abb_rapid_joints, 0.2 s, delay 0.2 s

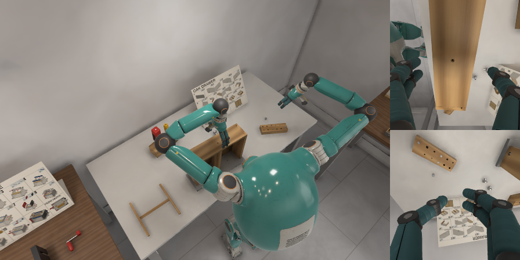R joints 57 106 -20 117 114 -79 -70, 418 -335 310, 27 23 -94, -32 94 13, 24, tips 0 -21 146, 12 21 147, -12 20 147. L joints 112 65 -56 121 -62 104 99, 342 132 332, -1 1 -100, 98 20 -1, 110, tips 0 64 146, 12 -63 147, -12 -63 147. Torso joints 450. Base. Camera -318 513 1403, 56 -22 -80, -38 -92 -2
T_ROB_R: MoveAbsJ [57.0,106.3,-19.6,117.0,114.5,-79.4,-70.0], vmax, fine, tool0;
T_ROB_R: g_MoveTo 24.0;
T_ROB_R: Set_thumb [0.0,-21.0,145.8];
T_ROB_R: Set_index [11.5,20.6,146.9];
T_ROB_R: Set_middle [-11.5,19.6,146.7];
T_ROB_L: MoveAbsJ [112.4,64.8,-56.0,121.4,-61.5,103.6,99.3], vmax, fine, tool0;
T_ROB_L: g_MoveTo 109.7;
T_ROB_L: Set_thumb [0.0,63.8,145.6];
T_ROB_L: Set_index [11.5,-63.1,146.5];
T_ROB_L: Set_middle [-11.5,-62.9,147.0];
Set_torso [450.2];
Set_base [0.0,0.0,0.0];

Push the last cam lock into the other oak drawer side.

T_ROB_R: g_MoveTo 24.1;
T_ROB_R: Set_index [11.5,20.4,146.7];
T_ROB_R: Set_middle [-11.5,20.0,146.8];
T_ROB_L: MoveAbsJ [111.7,64.8,-56.1,122.3,-62.3,102.8,99.4], vmax, fine, tool0;
T_ROB_L: g_MoveTo 108.0;
T_ROB_L: Set_thumb [0.0,61.8,145.5];
T_ROB_L: Set_index [11.5,-61.1,146.5];
T_ROB_L: Set_middle [-11.5,-63.2,146.9];
